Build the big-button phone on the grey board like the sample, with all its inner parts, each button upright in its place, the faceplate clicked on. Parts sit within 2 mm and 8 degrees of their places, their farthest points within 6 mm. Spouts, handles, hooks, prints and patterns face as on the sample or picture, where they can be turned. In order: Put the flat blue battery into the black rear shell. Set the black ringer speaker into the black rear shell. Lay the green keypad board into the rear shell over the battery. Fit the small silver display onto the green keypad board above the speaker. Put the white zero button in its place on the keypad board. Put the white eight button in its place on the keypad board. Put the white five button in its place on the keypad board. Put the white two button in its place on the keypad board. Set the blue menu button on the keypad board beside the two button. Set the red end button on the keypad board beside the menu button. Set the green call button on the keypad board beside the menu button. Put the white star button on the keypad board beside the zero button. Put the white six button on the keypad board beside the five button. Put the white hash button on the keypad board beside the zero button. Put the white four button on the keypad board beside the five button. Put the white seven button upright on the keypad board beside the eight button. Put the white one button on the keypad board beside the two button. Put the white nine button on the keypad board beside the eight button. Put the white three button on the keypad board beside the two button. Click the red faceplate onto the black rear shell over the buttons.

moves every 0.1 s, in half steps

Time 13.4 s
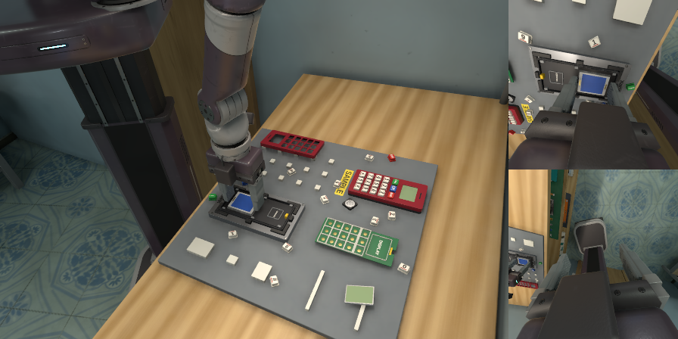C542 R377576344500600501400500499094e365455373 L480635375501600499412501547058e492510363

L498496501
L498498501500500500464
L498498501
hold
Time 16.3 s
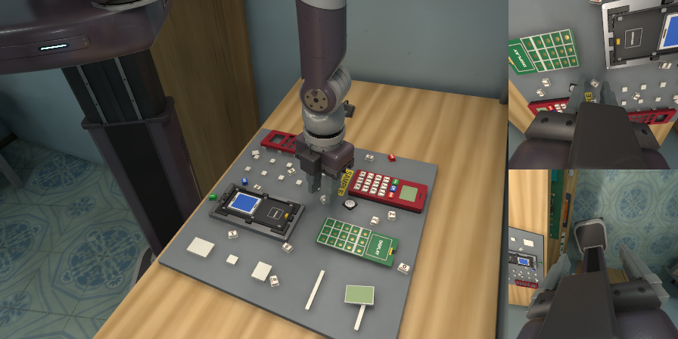C542 R377576345500600500400500499094e365455373 L523632373499600500433499574031e509506379

L584496498499522498500
L552498501499514498500
L524498501499506498500
L508498501
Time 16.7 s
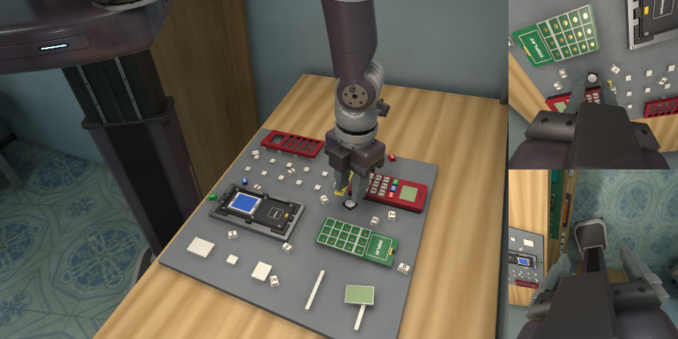C542 R377576345500600500400500499094e365455373 L533632373500600499440500580031e512509383

hold
hold
hold
L498510501
L498522501502500499500
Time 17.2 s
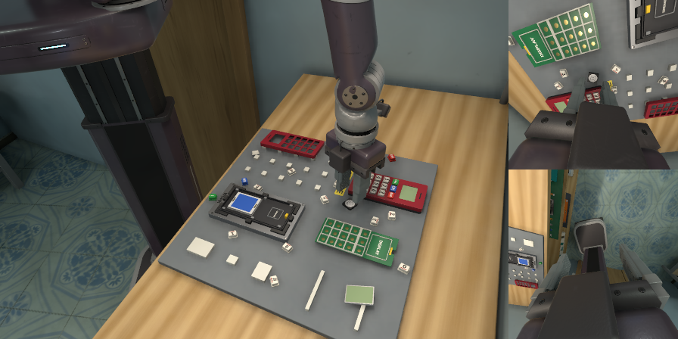C542 R377576345500600500400500499094e365455373 L533633373500600499440500580031e512510383

L498530501
L498532501
L498524501
L498510501
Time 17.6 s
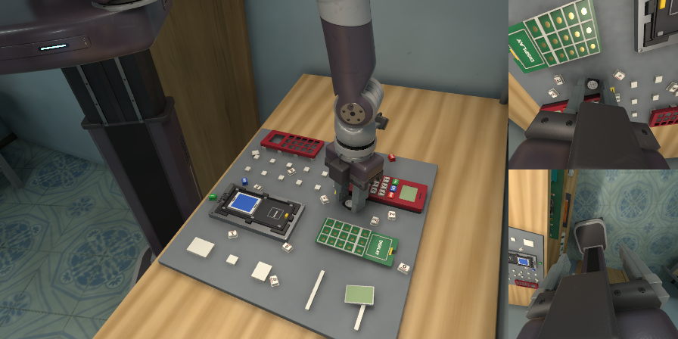C542 R377576344500600500400500499094e365455373 L533640373500600500440500580031e512516382

L498502501
hold
hold
L498496501500500500487
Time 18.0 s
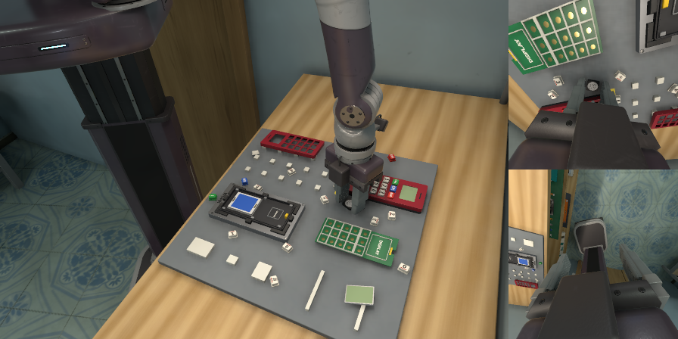C542 R377576345500600500400500499094e365455373 L533640373500600500440500580031e512517382

hold
hold
hold
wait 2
L498486501
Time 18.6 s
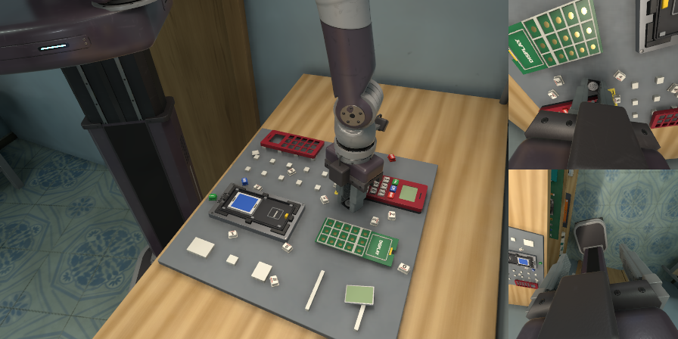C542 R377576345500600500400500499094e365455373 L533640373500600500440500580021e512517382

L498472501
L493466501500492500500
L486468501500482500500
L470480499500458500500
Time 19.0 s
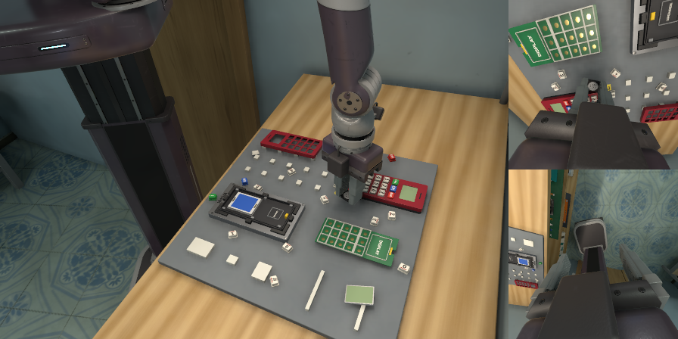C542 R377576345500600501400500499094e365455373 L532634373501600500433500574021e512511382

L454492494498430501500
L441498492500412500500
L434498492500402500500
L431498492500396500500
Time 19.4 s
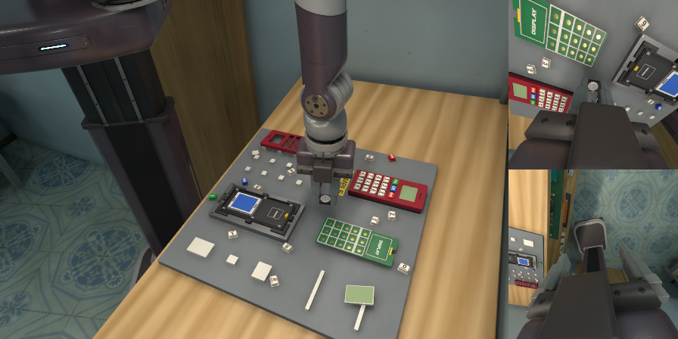C542 R377576344500600501400500499094e365455373 L521634371501600500404501526021e508508378

L432498494500396500500
Re502500499 L431498492500394500500e455498483
L435498491500398500500
L435496491498404501500
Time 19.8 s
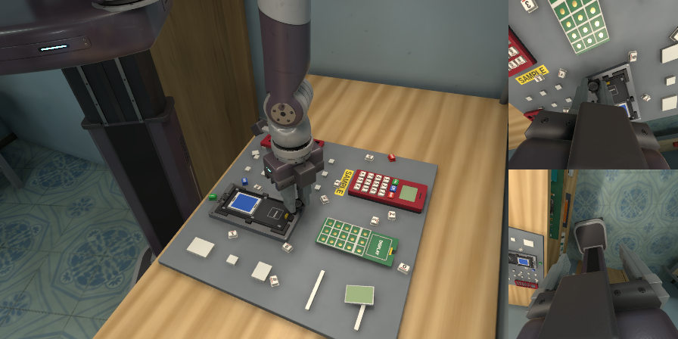C542 R377576344500600501400500499094e365455372 L505634369501600500417501445021e499507374

L441496492498412501500
L454498494498428501500
L469500497498448501500
L483502498498472501500
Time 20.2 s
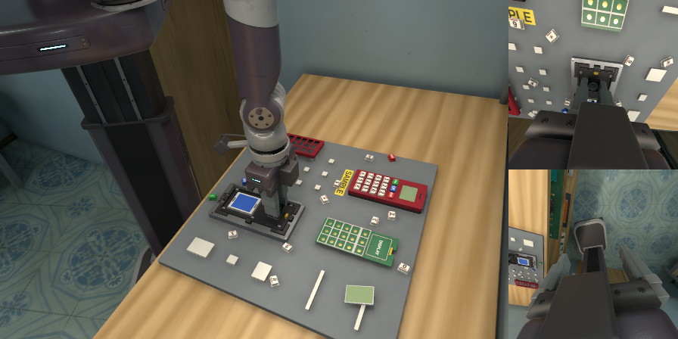C542 R377576344500600501400500499094e365455372 L497634368501600500449500414021e490507374

L490502500500488500500
L494502502500496500500
L497502503
hold
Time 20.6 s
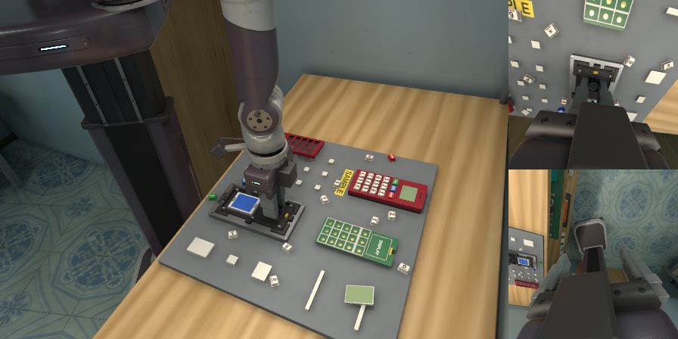C542 R377576344500600501400500499094e365455372 L496635368500600500454500411021e488508374

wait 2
L498500501
L498504501
L498508501
L498508501
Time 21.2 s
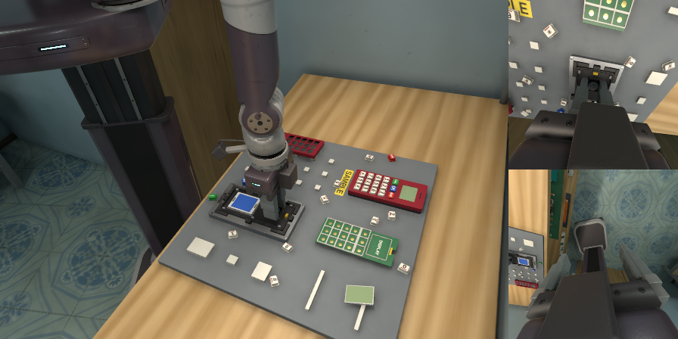C542 R377576344500600500400500499094e365455372 L496635368500600500454500411021e489509374

L498506501
hold
hold
L497500503500500500510
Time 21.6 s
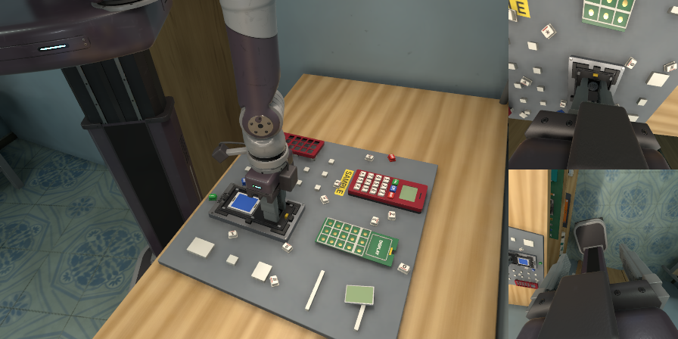C542 R377576345500600500400500499094e365455372 L496637367500600500454500411021e489510374

L497500503500500500505
hold
hold
hold
hold
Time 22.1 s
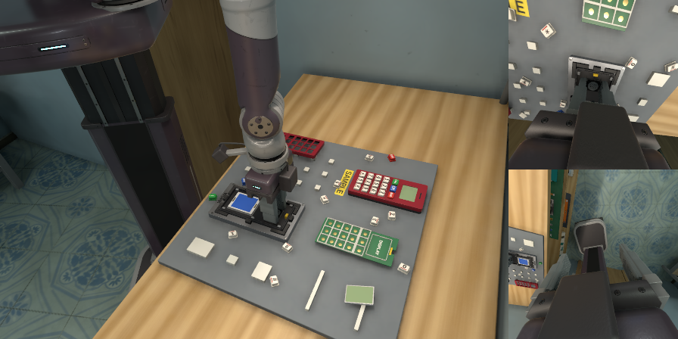C542 R377576344500600501400500499094e365455372 L496637368500600500454500411026e489511374

L498486501
L498476501500500500540
L504474499500500500540
L513478494500500500522
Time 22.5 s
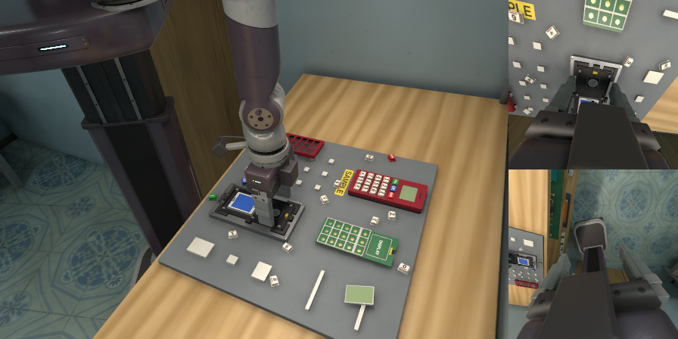C542 R377576344500600501400500499094e365455372 L497633367500600500454500411069e489507373

L537486482
L558496473
L553500477
L538500484
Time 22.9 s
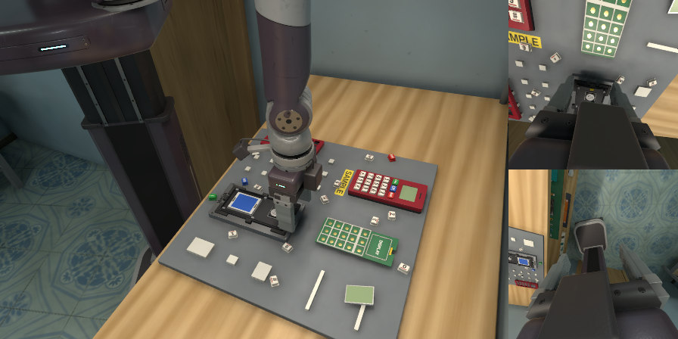C542 R378576344500600501400500499094e365455372 L507632362500600500454500411069e499506368

L531496484
L528494484
L528496484
L527498485
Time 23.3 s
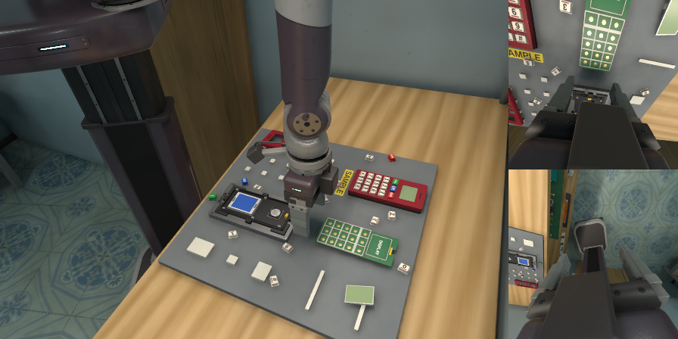C542 R377576345500600500400500499094e365455373 L513632359500600500454500411069e504506365

L528498487
L546496480
L571496467
L578496466
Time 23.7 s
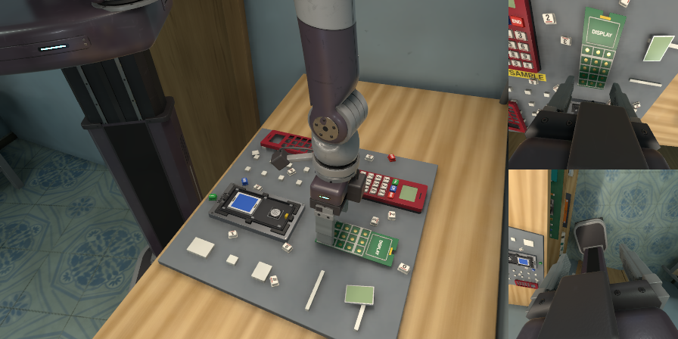C542 R377576345500600500400500499094e365455373 L522632355500600500454500411069e507508366

L562496472
L539496481
L519498492
L506498498
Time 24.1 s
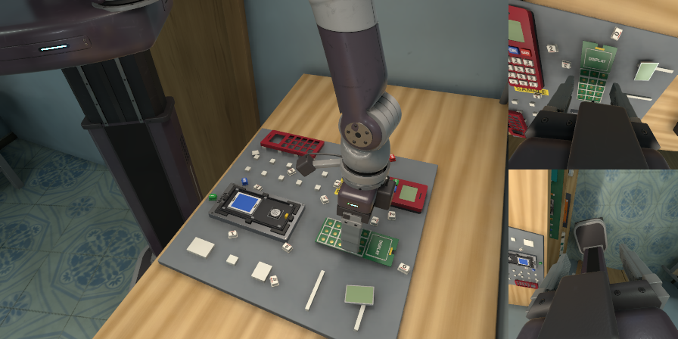C542 R377576344500600500400500499094e365455373 L532632350500600500454500411069e508511367

hold
hold
hold
L498508501
L498518501
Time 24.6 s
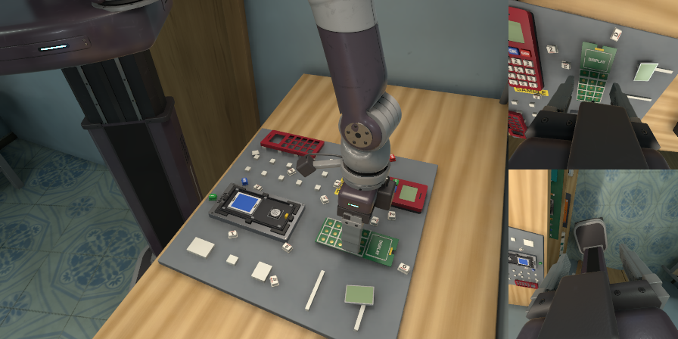C542 R377576344500600500400500499094e365455373 L532633350500600500454500411069e508512367

L498524501
L498524501
L497518503
L497510503
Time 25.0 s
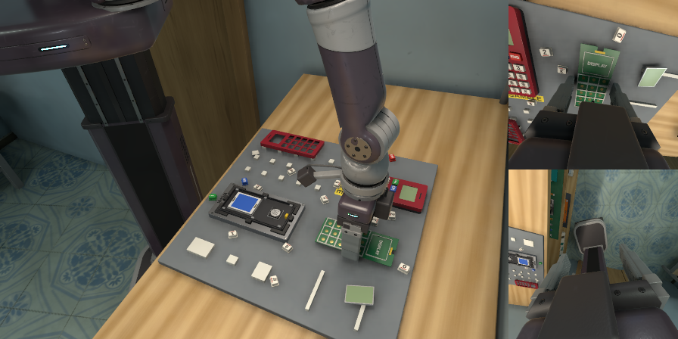C542 R377576344500600500400500499094e365455373 L532638350500600500454500411069e508517367

hold
hold
L498496501500500500487
hold
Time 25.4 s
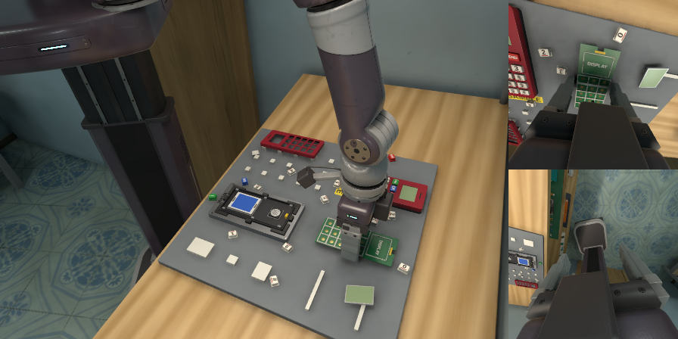C542 R377576345500600500400500499094e365455373 L532639350500600500454500411064e508518367

hold
hold
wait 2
L498484501
L497472503
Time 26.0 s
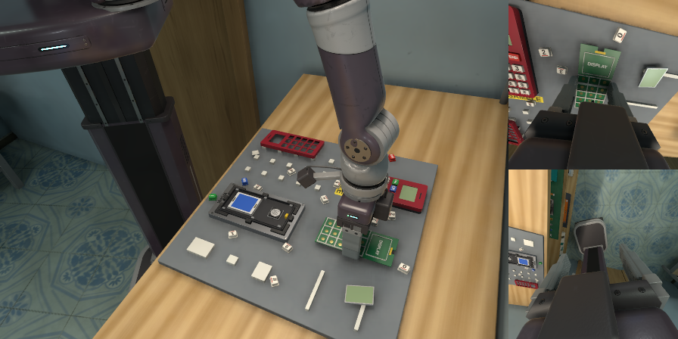C542 R377576344500600501400500499094e365455373 L532638350500600500454500411059e508517367

L488472507
L473478515
L443486529
L414494543
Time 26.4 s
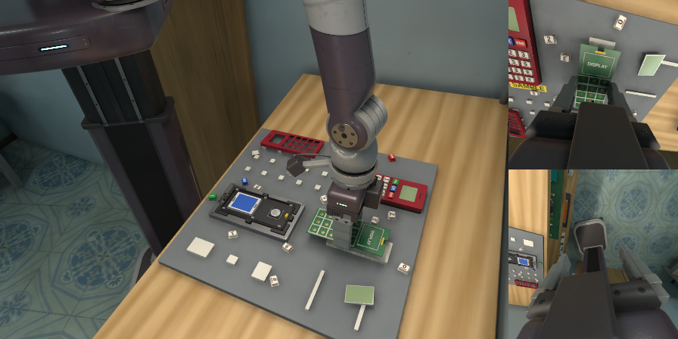C542 R377576344500600501400500499094e365455372 L526633353500600500454500411059e507510366

L393498552
L384498557
L385498559
L393498555
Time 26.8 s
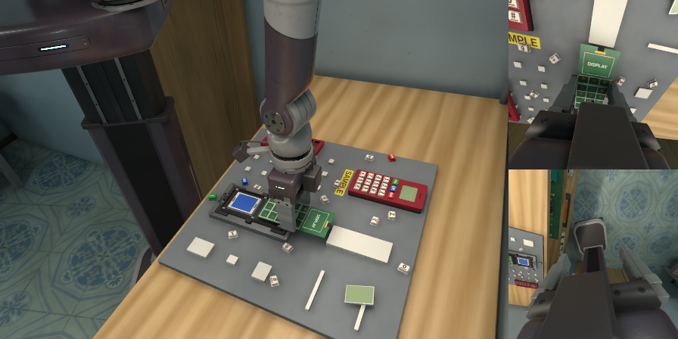C542 R377576345500600501400500499094e365455372 L503633364501600500454500411059e504506363

L411498546
L432498533
L457500523
L476502512
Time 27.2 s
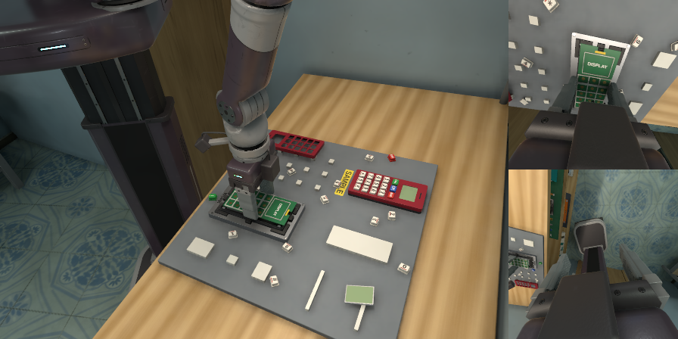C542 R377576344500600501400500499094e365455372 L488633372500600500454500411059e500509360

L489502506
L497502503
hold
L498500501
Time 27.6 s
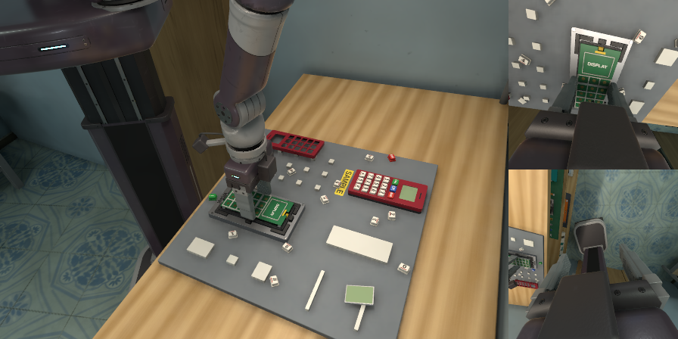C542 R377576345500600500400500499094e365455372 L487634372500600500454500411059e500510359

hold
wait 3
L498500504
L498502504
L498504501
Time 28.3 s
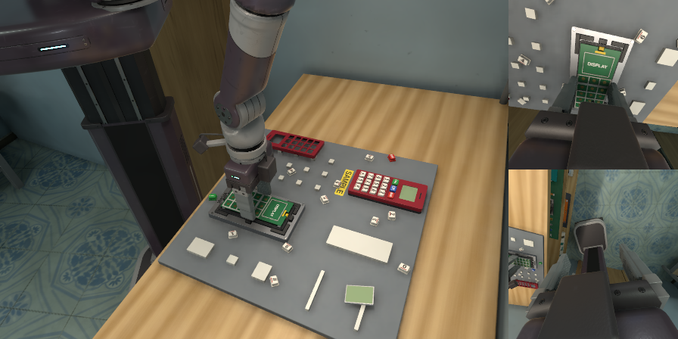C542 R377576345500600500400500499094e365455373 L487635372500600500454500411059e500510359

L498502501
L498500501
hold
hold
L498498501500500500510
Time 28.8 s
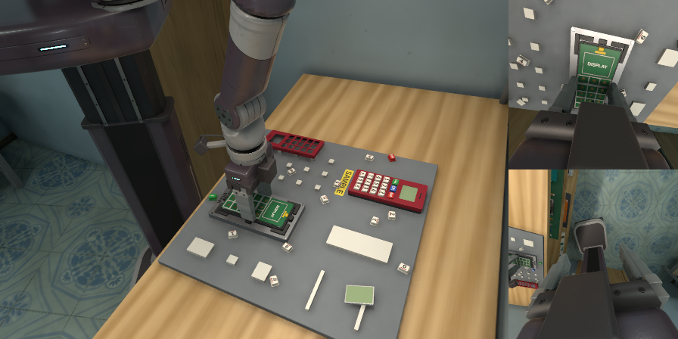C542 R377576344500600501400500499094e365455372 L487635372500600500454500411059e500511359

L498498501500500500505
hold
hold
hold
hold
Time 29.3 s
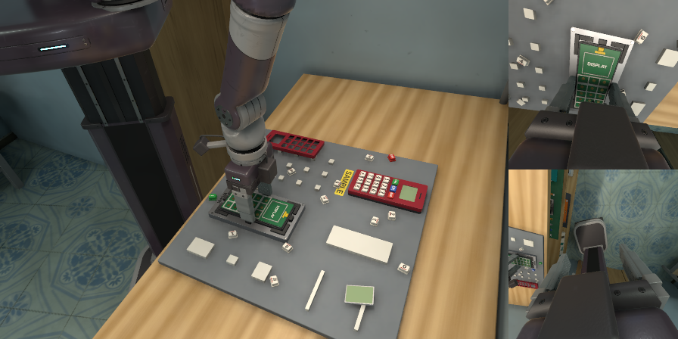C542 R377576344500600501400500499094e365455372 L487635372500600500454500411064e500511359

L497488503
L498478501499500498477
L505480493
L514490483500498500500
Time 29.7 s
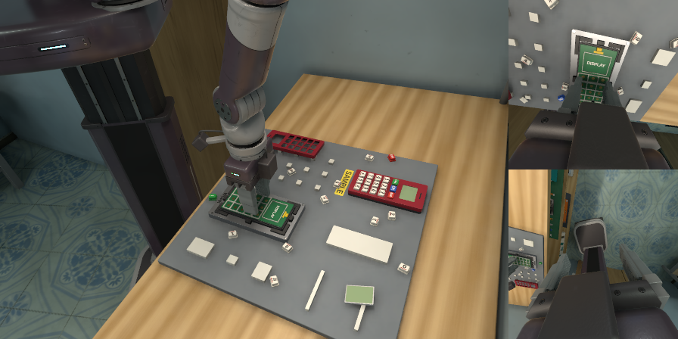C542 R377576345500600500400500499094e365455372 L488633371500600500454500411041e500508359

L535496458500494500500
L554498434500490500500
L570498416500488500500
L577498408500488500500
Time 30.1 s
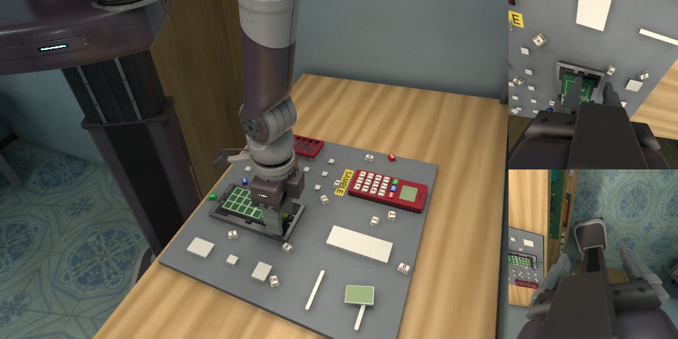C542 R377576344500600500400500499094e365455372 L498632359500600500460500408041e498505358

L580496405500488500500
L578496406499488498500
L578496406497488497500
L573498413495488494500
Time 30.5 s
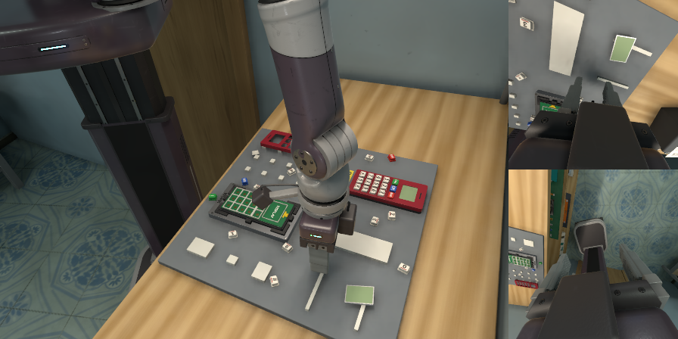C542 R377576344500600500400500499094e365455373 L515632338500600500468500405041e498510356

L562498428490490482500
L549498444486492470500
L530498467486496470500
L510496484488500479500
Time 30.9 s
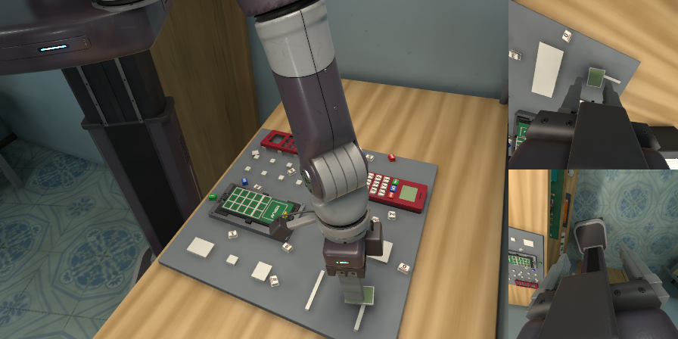C542 R377576344500600501400500499094e365455373 L527632325518598492474497404041e495514354

L498496494
L496498498
L498498501499500498500
hold
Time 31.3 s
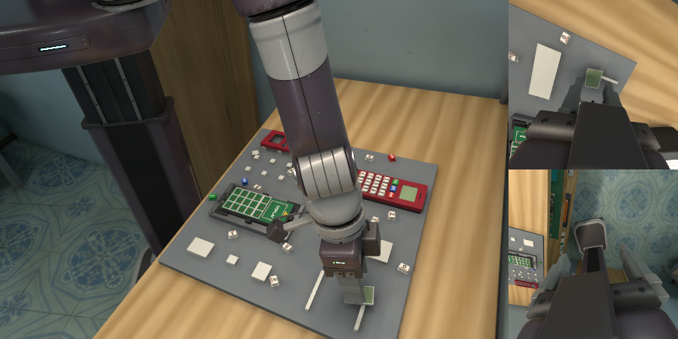C542 R377576345500600500400500499094e365455373 L526632324521597490473496404041e495513353

hold
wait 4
L497498503
hold
hold
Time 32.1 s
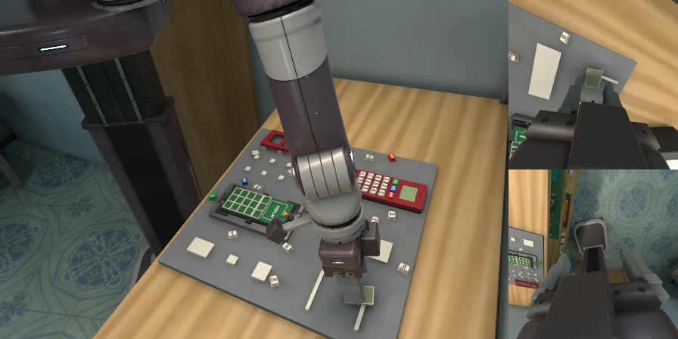C542 R377576344500600501400500499094e365455373 L526632324521597490473496404041e495513353

L498508501
L500518500498500501500
L503526500
L504526499500500500500
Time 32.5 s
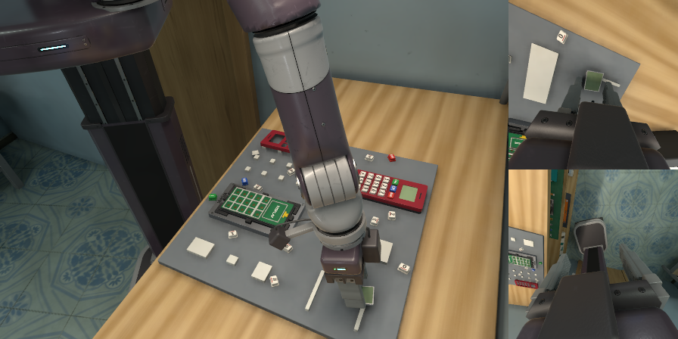C542 R377576344500600500400500499094e365455373 L527637324520597490473495404041e495517353

L503518500
L500508500
hold
L498498501
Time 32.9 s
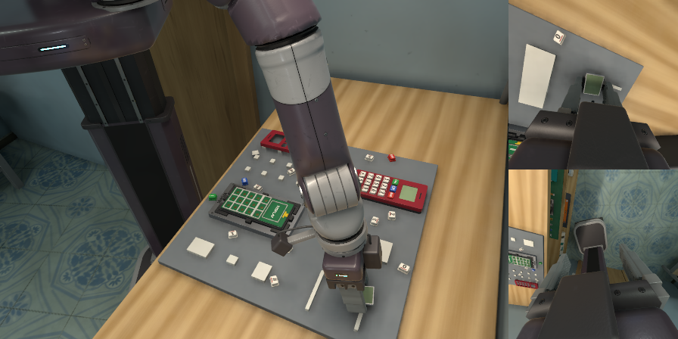C542 R377576344500600500400500499094e365455373 L527639324520597490473496404041e495520353

L498496501500500500487
hold
hold
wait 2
L498498504500500500496
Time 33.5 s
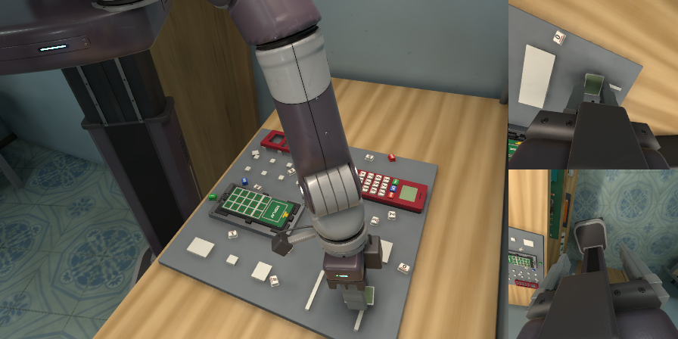C542 R377576344500600501400500499094e365455373 L527639324520597490473496404031e495520353

hold
hold
hold
L498486501
L497474503500498500500
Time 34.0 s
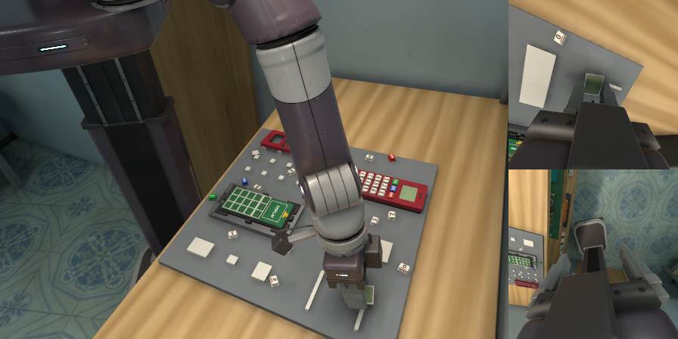C542 R377576344500600501400500499094e365455373 L527639324520597490473496404031e495520353

L494470508502494506500
L484474521504486515500
L468484542505464525500
L450494565507442530500
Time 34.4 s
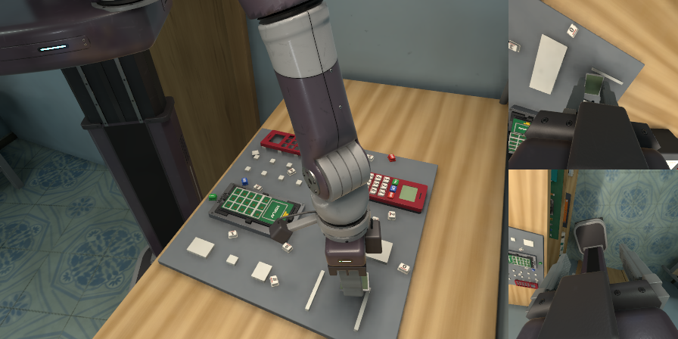C542 R377576344500600501400500499094e365455373 L525633328512599495487496401031e497514355

L437496584505426525500
L429498596504416515500
L427498600502414506500
L427498600501414502500
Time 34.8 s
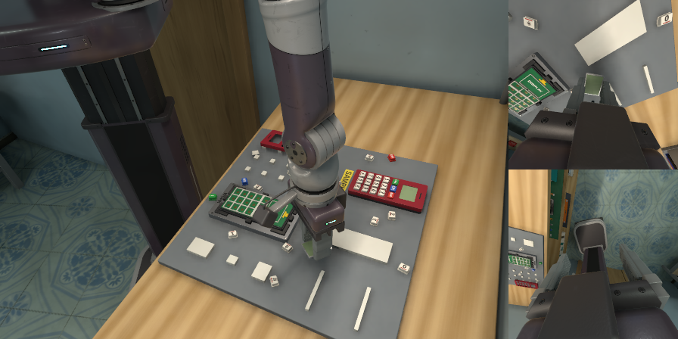C542 R377576345500600501400500499094e365455373 L511633347501600500543499410031e499508358

L430498594500418500500
L437498584501428502500
L451498566501444502500
L466498547500458500500
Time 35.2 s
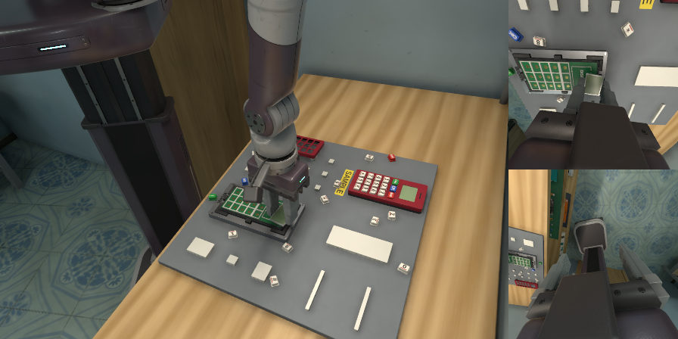C542 R377576345500600501400500499094e365455372 L499633364500600500583500444031e501506362

L479500528500476500500
L490500513500490500500
L494500505
L497500503
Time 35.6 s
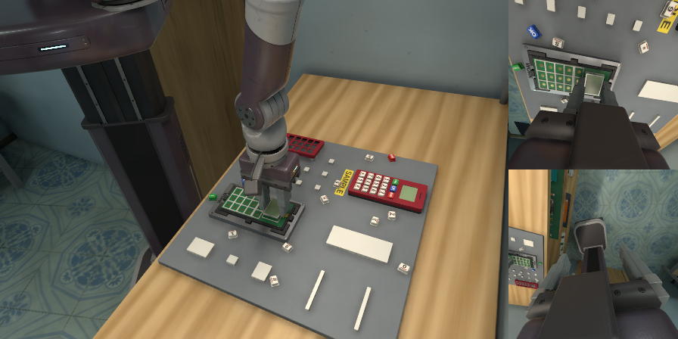C542 R377576344500600501400500499094e365455372 L496634368500600500589500454031e502507362

hold
hold
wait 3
L500498500
hold
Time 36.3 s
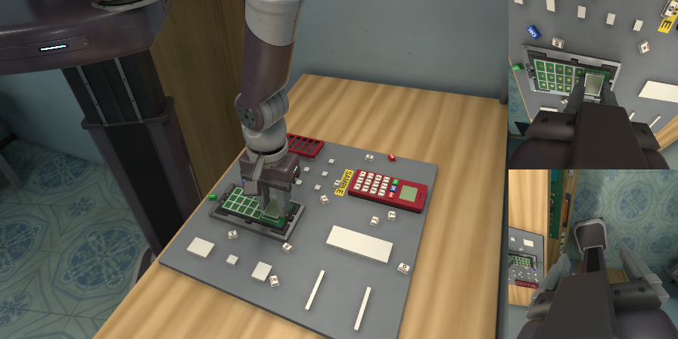C542 R377576344500600500400500499094e365455372 L496634368500600500589500454031e502507362

hold
hold
L496500501
L494502499
L496504501
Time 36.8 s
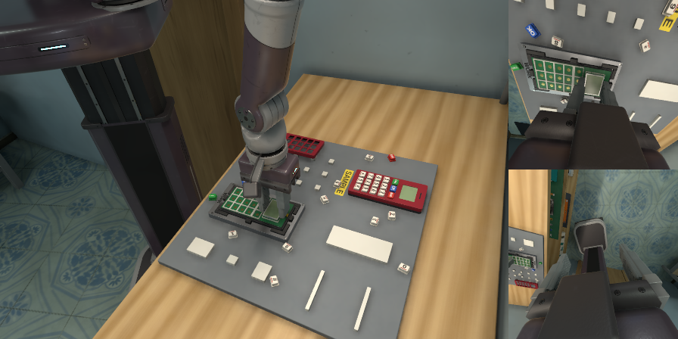C542 R377576345500600500400500499094e365455372 L496635367500600500589500454031e502508362

L498504501
L498502501
L498500501
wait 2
L498500501500498500510
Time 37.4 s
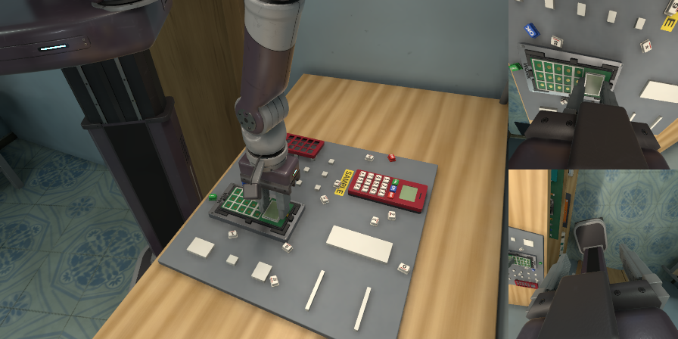C542 R377576345500600500400500499094e365455372 L496635367500600500589500454031e502509362

L498500501500498500505
hold
hold
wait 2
L498490501
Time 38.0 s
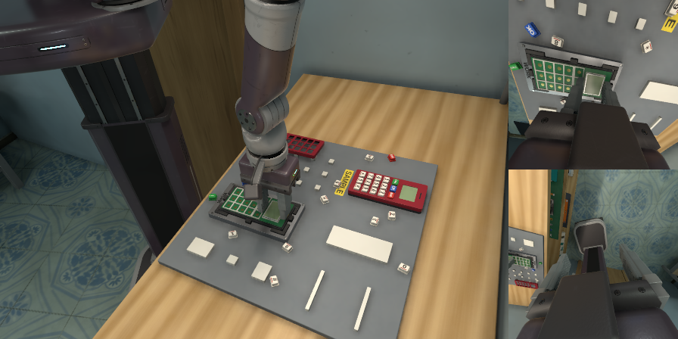C542 R377576344500600500400500499094e365455372 L496635367500600500589500455036e502509362

L500480500499502498488
L507480496
L518488490500502500500
L547494472500504500500
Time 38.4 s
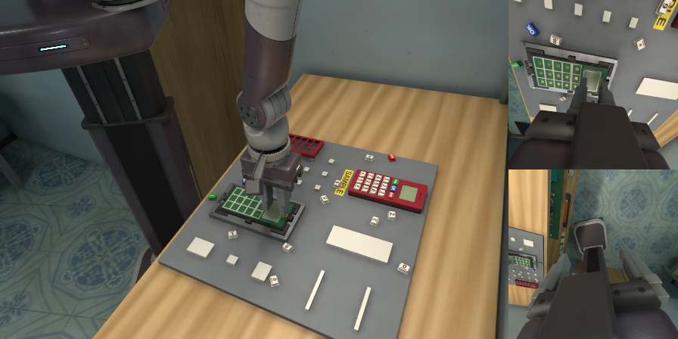C542 R377576344500600501400500499094e365455373 L497632367500600500589500454024e502505362

L575498456500508500500
L595498442500510500500
L602498439500510500500
L605496436499510498500
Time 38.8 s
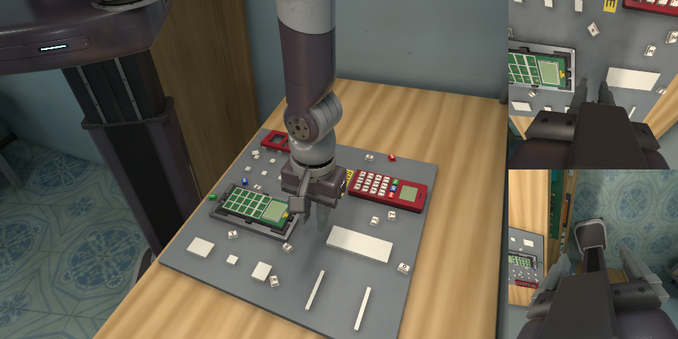C542 R377576344500600500400500499094e365455372 L516632355500600500585500448024e504507364

L605496436499512498500
L602496439499512498500
L599498441499510498500
L584498451499508498500
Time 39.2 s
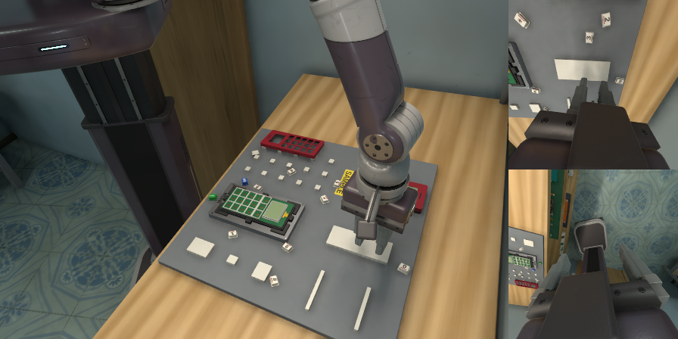C542 R377576344500600500400500499094e365455373 L538632341500600500581500441024e507517365

L565498462499506498500
L538498477499504498500
L517498489
hold
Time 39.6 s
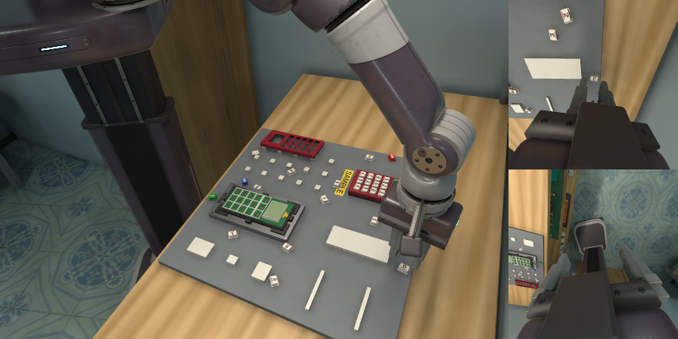C542 R377576344500600500400500499094e365455373 L548632335499600500579501439024e506528366

hold
hold
hold
L498510501
